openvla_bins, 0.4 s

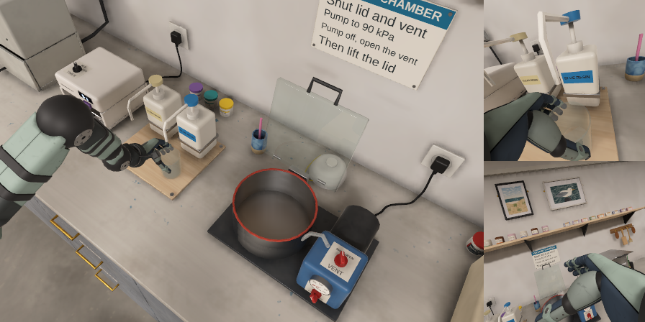R -134 216 370, -16 -57 80, 94 -33 -5, 81, tips 13 -10 103, 18 89 104, 3 90 105, -11 90 102. L -220 -6 1096, 53 48 70, 8 80 -60, 68, tips 13 2 104, 18 -80 105, 3 -77 105, -11 -74 102. Camera 936, 2 -61 -79

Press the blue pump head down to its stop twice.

128 128 128 128 128 128 255 128 128 128 128 128 128 128 128 128 128 128 128 123 125 123 128 128 128 255 128 140 124 128 117 124 128 115 125 128 112 125
